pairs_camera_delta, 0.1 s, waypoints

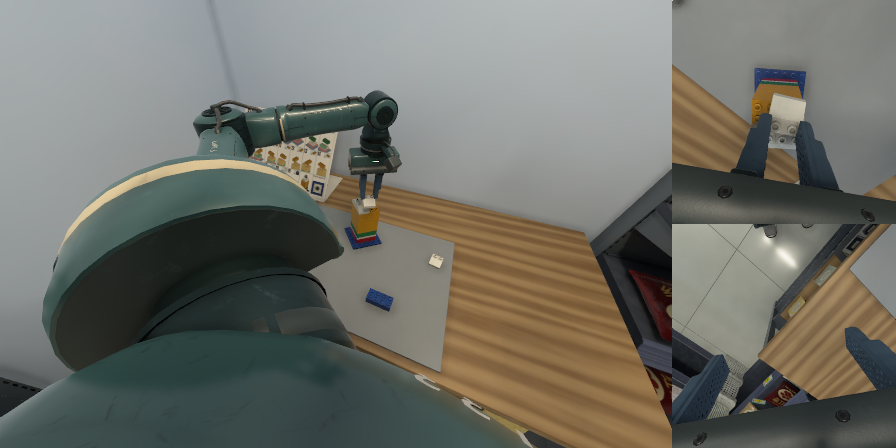R 326 144 117, 0 73 69, -50 -60 63, 110. L 87 -81 624, 0 73 69, -99 7 -8, 24. Base. Head 60 43. Camera 573, 0 -73 -69

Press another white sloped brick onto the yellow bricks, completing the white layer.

R: position x=+0 y=+0 z=+0 | L: position x=+20 y=-1 z=+29 rotation rx=+0.2 ry=-6.1 rz=-5.6 grip=-24 | base forward=+0 left=+0 turn_left=+0.0 | head pan=-0.1 tilt=+0.0
